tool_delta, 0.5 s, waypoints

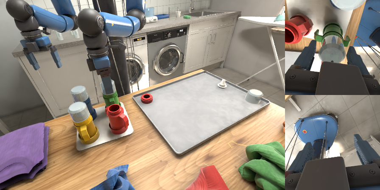R -458 241 609, 0 100 0, -100 0 -7, 94. L -159 284 471, 1 100 0, -36 0 93, 72. Base. Camera 423, -4 58 81, 100 7 0

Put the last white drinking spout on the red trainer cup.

R500500500 L490499453500500498499 B500500500
